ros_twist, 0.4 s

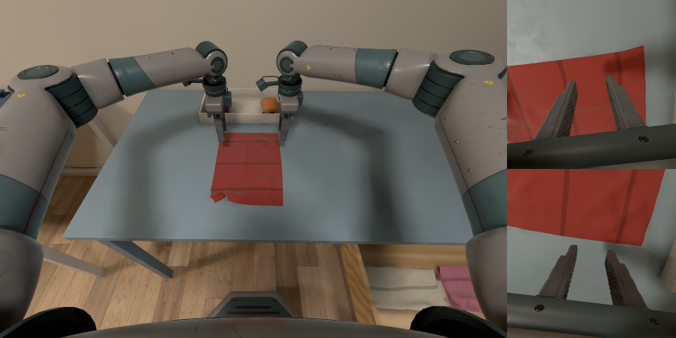R 691 -107 924, 0 0 -100, 100 0 0, 42. L 691 113 922, 0 1 -100, 100 0 0, 44. Base. Head 0 52. Camera 132 0 1432, 61 0 -79, 0 -100 0

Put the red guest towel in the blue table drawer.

right_twist: {linear: {x: 0.001, y: 0.016, z: -0.070}, angular: {x: 0.00, y: 0.00, z: 0.00}}
right_gripper: {position: 0.042}
left_twist: {linear: {x: 0.001, y: 0.010, z: -0.070}, angular: {x: 0.00, y: 0.00, z: 0.00}}
left_gripper: {position: 0.044}
cmd_vel: {linear: {x: 0.000, y: 0.000}, angular: {z: 0.000}}
head: {pan: 0.00, tilt: 0.00}
